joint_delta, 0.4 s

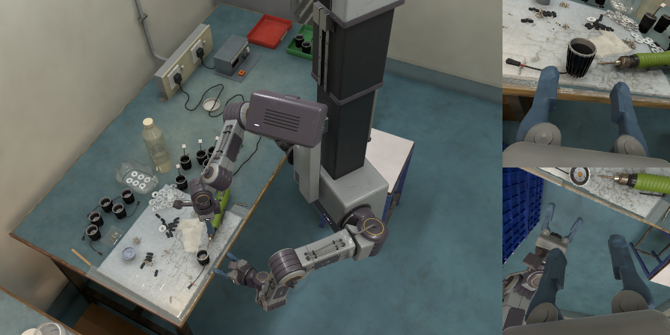R joints 143 4 44 85 55 -56 6, 414 -96 253, 0 0 -100, -32 -95 0, 46. L joints 101 -5 5 96 -65 29 -74, 419 -39 67, 44 -86 -26, -89 -45 0, 56. Torso joints 402. Base. Camera 589 766 1632, -22 -57 -79, -88 46 -8

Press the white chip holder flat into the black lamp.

R500499500500500500500500 L499504496502489494493500 B500500500
